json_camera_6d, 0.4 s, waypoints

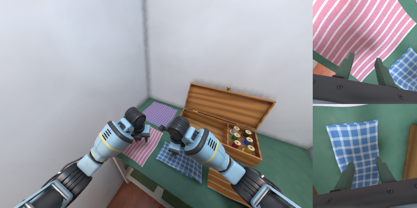R 104 242 565, 7 71 70, 37 -67 65, 46. L -86 206 599, 3 71 70, 100 2 -6, 46. Base. Head 0 38. Camera 609, 0 -79 -62
{"right": {"position": [0.104, 0.242, 0.565], "rotation": [-0.926, -0.215, 0.312, 0.372, -0.667, 0.646], "gripper": 0.046}, "left": {"position": [-0.086, 0.206, 0.599], "rotation": [0.054, -0.699, 0.713, 0.998, 0.017, -0.058], "gripper": 0.046}, "base": [0.000, 0.000, 0.000], "head": [-0.002, 0.663]}

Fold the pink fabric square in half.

{"right": {"position": [0.054, 0.235, 0.584], "rotation": [-0.906, -0.248, 0.344, 0.422, -0.611, 0.670], "gripper": 0.046}, "left": {"position": [-0.137, 0.182, 0.639], "rotation": [-0.399, -0.602, 0.691, 0.916, -0.285, 0.280], "gripper": 0.046}, "base": [0.000, 0.000, 0.000], "head": [-0.004, 0.663]}
